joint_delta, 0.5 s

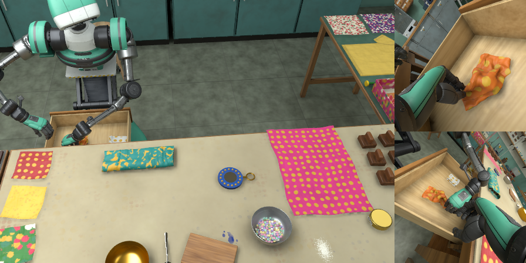R joints 56 62 -51 103 100 -70 -59, 474 -201 868, 8 0 -100, 4 100 0, 30, tips 15 24 124, 21 69 125, 4 69 125, -13 70 121, -28 72 109. L joints 52 8 -58 69 72 -71 -70, 465 -92 723, 8 -3 -100, 35 94 0, 0, tips 14 -38 125, 22 -49 125, 4 -48 126, -13 -47 122, -28 -49 109. Torso joints 225. Base. Camera 1759 421 2270, -66 8 -75, 10 99 1

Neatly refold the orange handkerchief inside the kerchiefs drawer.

R500500500500500500500501t500500500i500500500m500500500r500500500l500500500 L501523510549496486548500t502482494i498509497m501505497r500500500l500500500 B500500500
